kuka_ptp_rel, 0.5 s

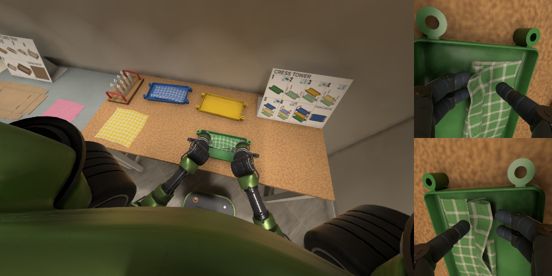R joints -33 -22 127 -37 -55 -138, 424 -94 39, 36 0 -93, -93 3 -36, 32, tips 0 -25 145, 12 24 146, -12 24 147. L joints -31 -21 126 -34 -54 -141, 436 98 39, 36 0 -93, 93 2 36, 32, tips 0 25 145, 12 -24 147, -12 -24 146. Torso joints 638. Base. Camera 93 14 775, 45 10 -89, 22 -97 0

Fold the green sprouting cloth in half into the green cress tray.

R: PTP_REL {A1 3.65, A2 5.71, A3 1.44, A4 9.70, A5 -10.36, A6 -9.83}
R: GRIP(32.3)
L: PTP_REL {A1 3.28, A2 4.99, A3 1.75, A4 9.39, A5 -10.78, A6 -9.23}
L: GRIP(32.1)
